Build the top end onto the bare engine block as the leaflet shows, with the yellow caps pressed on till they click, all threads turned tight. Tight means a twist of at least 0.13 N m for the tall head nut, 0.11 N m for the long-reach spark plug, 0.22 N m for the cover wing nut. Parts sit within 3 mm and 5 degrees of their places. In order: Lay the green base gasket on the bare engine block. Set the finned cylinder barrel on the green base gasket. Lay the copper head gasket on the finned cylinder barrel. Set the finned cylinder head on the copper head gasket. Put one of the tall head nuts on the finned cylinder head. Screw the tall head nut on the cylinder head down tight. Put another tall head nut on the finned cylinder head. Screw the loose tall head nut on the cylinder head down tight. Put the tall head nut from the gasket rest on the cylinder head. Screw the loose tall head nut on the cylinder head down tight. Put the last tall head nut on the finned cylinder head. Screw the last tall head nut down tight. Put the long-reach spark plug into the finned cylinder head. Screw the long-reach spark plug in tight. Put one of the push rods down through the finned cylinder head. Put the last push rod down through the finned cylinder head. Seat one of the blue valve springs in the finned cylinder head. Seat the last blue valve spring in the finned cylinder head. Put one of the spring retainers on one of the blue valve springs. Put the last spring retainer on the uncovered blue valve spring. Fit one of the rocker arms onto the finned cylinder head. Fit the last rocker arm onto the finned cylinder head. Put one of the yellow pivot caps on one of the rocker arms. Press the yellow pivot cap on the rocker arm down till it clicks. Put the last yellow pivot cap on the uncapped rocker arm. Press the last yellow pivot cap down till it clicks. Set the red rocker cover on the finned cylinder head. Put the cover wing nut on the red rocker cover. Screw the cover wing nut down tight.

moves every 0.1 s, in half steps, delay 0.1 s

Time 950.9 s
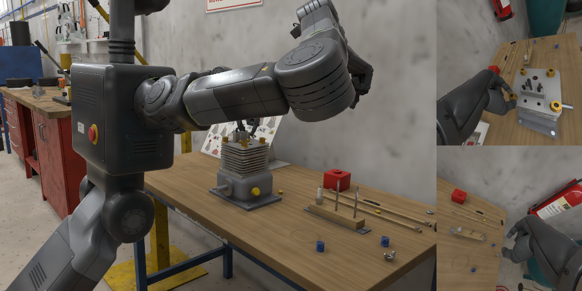C514 R575528471500600500593500538014t514527624i515568625m507543574r490540566l478539559e534508390 L524564562495597475402500522005t515467624i516438625m506457572r490460564l479461558e434532612

L497500500m500500497r500500497
L500500500500518500500t504485495i502514495m500500497r500500497l501499498e508520496
L502500501502560501500t504490497i501508497m500500497r500500497l501499498
L503500500502588501500t504493498i501505498l501499498
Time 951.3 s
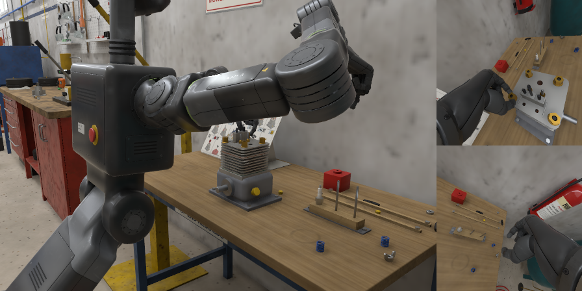C514 R575528471500600500593500538014t514527624i515568625m507543574r490540566l478539559e535508390 L524564562498597475401501512003t514466624i516439625m506457568r490460560l479460555e432533612

L504500498499600502500t502494498m500500497r500499498l500500498
L502500497498604499500t500494498l500500498
L501500496498604499500t500492498i501508498m500499498r499499498l500499498
L499500494500604500500t500490497i501510497m500499498e595486446
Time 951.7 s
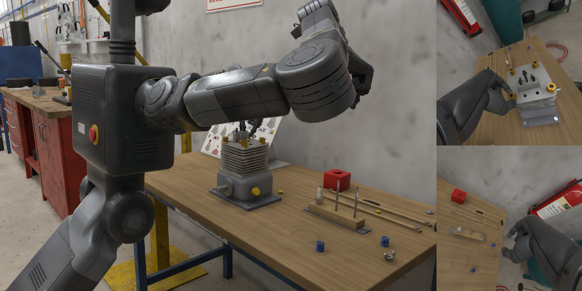C514 R575528471500600499593500538014t514527624i515568625m507543574r490540566l478539559e535508390 L524564562482597482431500572004t516467624i516438625m506456565r491459558l479460553e443536607

L499498494500604500500t501488497i502512497r499499499l500499499
L498498496501584498500t501486496i502513496m500499499
L496498499501544498500t501485495i502514495r500498499e539484472
Lt501483494i502514495
